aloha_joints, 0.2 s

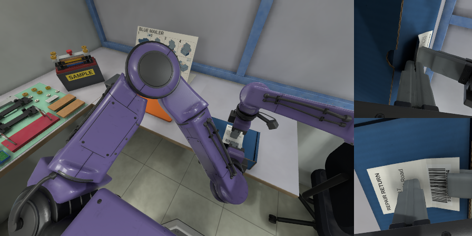R joints 116 9 58 80 -35 -83 -11, 533 -12 83, 1 0 -100, -100 -5 -1, 0. L joints 126 -6 51 120 18 97 -157, 476 -20 87, 91 3 -41, 41 2 91, 0. Torso joints 681. Base. Camera 119 36 575, 59 31 -75, 46 -89 0
[2.192, -0.112, 0.887, 2.101, 0.312, 1.689, -2.737, 0.00, 2.022, 0.166, 1.013, 1.395, -0.605, -1.450, -0.196, 0.00, 0.681, 0.000, 0.000, 0.000]

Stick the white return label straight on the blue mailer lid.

[2.197, -0.108, 0.889, 2.101, 0.314, 1.687, -2.741, 0.13, 2.011, 0.162, 1.007, 1.395, -0.609, -1.441, -0.198, 0.00, 0.681, 0.000, 0.000, 0.000]
